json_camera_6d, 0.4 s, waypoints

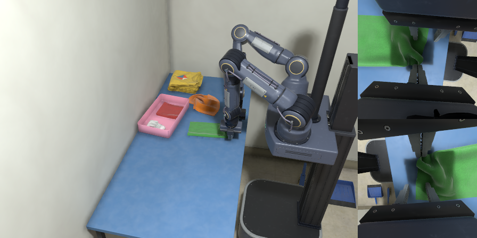R 319 52 1811, 4 86 51, -97 -9 22, 43. L 284 98 1743, 9 61 79, 97 11 -20, 2. Base. Camera 1159, -3 -80 -60
{"right": {"position": [0.319, 0.052, 1.811], "rotation": [-0.230, 0.500, -0.835, -0.972, -0.087, 0.216], "gripper": 0.043}, "left": {"position": [0.284, 0.098, 1.743], "rotation": [0.208, -0.786, 0.582, 0.974, 0.110, -0.200], "gripper": 0.002}, "base": [0.000, 0.000, 0.000]}

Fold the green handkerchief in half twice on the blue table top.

{"right": {"position": [0.323, 0.048, 1.821], "rotation": [-0.237, 0.515, -0.824, -0.971, -0.089, 0.223], "gripper": 0.043}, "left": {"position": [0.283, 0.097, 1.743], "rotation": [0.209, -0.786, 0.582, 0.974, 0.110, -0.200], "gripper": 0.000}, "base": [0.000, 0.000, 0.000]}
